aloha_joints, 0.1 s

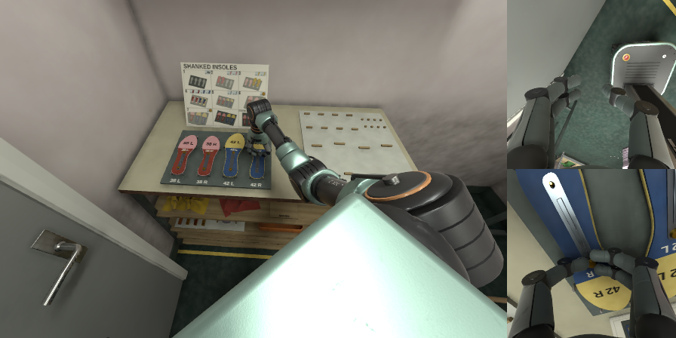R joints 34 20 66 18 -100 -39, 575 -403 868, 0 1 -100, 86 51 1, 3, tips 0 -12 130, 12 6 130, -12 11 131. L joints -38 9 128 0 -92 89, 207 290 774, -3 13 -99, -11 -99 -12, 30, tips 0 24 145, 12 -23 147, -12 -23 147. Torso joints 758. Base. Head -36 52. Camera 113 -45 1512, 50 -36 -79, -59 -81 0
[-0.666, 0.156, 2.232, 0.000, -1.598, 1.559, 0.24, 0.000, 0.024, 0.145, 0.012, -0.023, 0.147, -0.012, -0.023, 0.147, 0.587, 0.356, 1.146, 0.306, -1.750, -0.678, 0.03, 0.000, -0.012, 0.130, 0.012, 0.006, 0.130, -0.012, 0.011, 0.131, 0.758, 0.000, 0.000, 0.000, -0.630, 0.908]

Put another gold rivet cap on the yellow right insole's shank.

[-0.666, 0.156, 2.232, 0.000, -1.598, 1.559, 0.24, 0.000, 0.024, 0.145, 0.012, -0.023, 0.146, -0.012, -0.023, 0.146, 0.588, 0.356, 1.145, 0.305, -1.750, -0.678, 0.00, 0.000, -0.010, 0.129, 0.012, 0.007, 0.130, -0.012, 0.009, 0.130, 0.758, 0.000, 0.000, 0.000, -0.629, 0.908]
